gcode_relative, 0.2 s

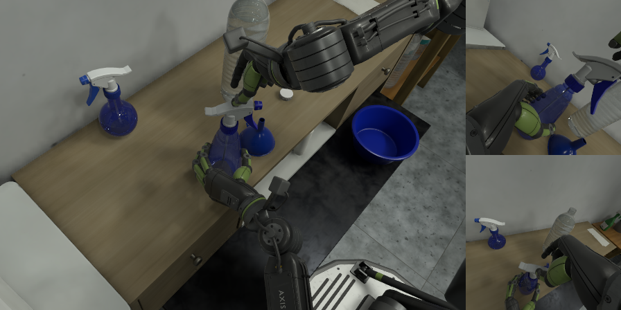R 538 114 256, 23 23 -94, 71 -71 0, 12, tips 14 32 124, 15 73 125, 7 45 63, -10 42 57, -22 41 52. L 538 120 80, 61 -75 -26, -78 -63 -1, 60, tips 15 -11 125, 21 -85 126, 4 -87 125, -12 -88 121, -27 -85 109. Camera 270 489 762, 31 -46 -83, -74 -67 9

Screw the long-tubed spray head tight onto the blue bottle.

T1 G91 G1 X1.4 Y-0.7 Z0.4 A-1.9 B1.5 C16.3 S20.7
T1 M100 (thumb) -0.9 1.1 0.6
T1 M100 (index) -0.1 -5.1 0.1
T1 M100 (middle) 0.0 -0.4 5.0
T1 M100 (ring) 0.0 -1.3 0.8
T1 M100 (little) 1.0 -1.4 2.8
T2 G91 G1 X0.0 Y0.1 Z0.0 A0.0 B0.0 C0.0 S45.4
